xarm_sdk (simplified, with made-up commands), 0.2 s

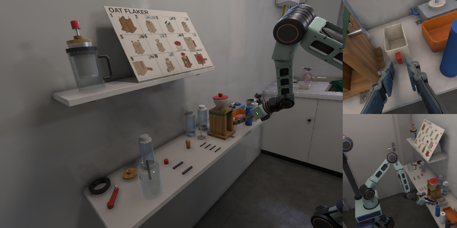R 582 -124 61, 81 -7 -59, -9 -100 0, 26. Base. Camera 136 790 480, 71 -62 -33, -68 -73 -11
arm.set_servo_cartesian([582.2, -123.7, 60.6, -179.9, -54.0, -5.3])
arm.set_gripper_position(163)
base.move(0.0, 0.0, 0.0)

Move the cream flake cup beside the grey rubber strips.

arm.set_servo_cartesian([596.3, -126.0, 50.6, -180.0, -54.0, -5.3])
base.move(0.0, 0.2, 0.0)
